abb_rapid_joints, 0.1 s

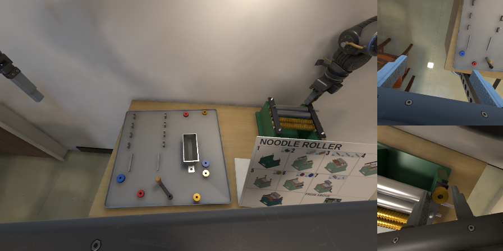R joints 99 46 -129 53 -67 24 76, 579 -571 150, 0 0 -100, 41 -91 0, 37. L joints 151 50 -135 118 -80 34 136, 420 400 395, 0 0 -100, -17 -98 0, 110. Torso joints 805. Base. Head -3 56. Camera 121 -4 669, 56 -3 -83, -5 -100 0
T_ROB_R: MoveAbsJ [99.5,45.7,-128.7,53.1,-67.4,24.1,75.6], vmax, fine, tool0;
T_ROB_R: g_MoveTo 37.4;
T_ROB_L: MoveAbsJ [150.6,50.4,-135.0,117.7,-79.9,33.5,135.6], vmax, fine, tool0;
T_ROB_L: g_MoveTo 110.0;
Set_torso [805.3];
Set_base [0.0,0.0,0.0];
Set_head [-3.1,56.0];

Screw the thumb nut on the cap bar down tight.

T_ROB_R: MoveAbsJ [99.8,45.6,-130.1,53.6,-66.3,24.7,47.1], vmax, fine, tool0;
T_ROB_L: MoveAbsJ [150.5,50.5,-135.0,117.8,-79.8,33.3,135.7], vmax, fine, tool0;
Set_torso [807.2];
